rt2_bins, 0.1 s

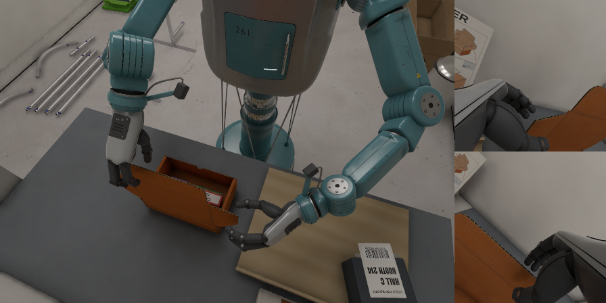R 613 -111 1032, 3 0 -100, 100 -1 3, 40, tips 15 19 124, 21 74 125, 4 75 125. L 615 100 936, -1 -95 -31, -100 1 0, 45, tips 15 -17 125, 21 -77 126, 4 -77 125. Base. Camera 784 156 1499, -49 -20 -85, -34 94 -3

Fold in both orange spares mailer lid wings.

0 128 136 127 128 128 128 149 128 128 128 128 128 128 128 128 128 128 127 128 128 128 128 136 128 128 128 128 128 128 128 128 128 128 128 128
